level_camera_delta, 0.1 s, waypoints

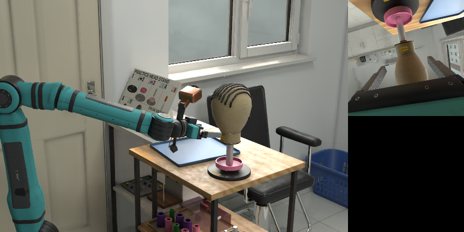R 132 615 1787, 79 25 56, -57 0 82, 110. Camera 817, 0 30 95, 100 0 0

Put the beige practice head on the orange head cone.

R485502489498500502500
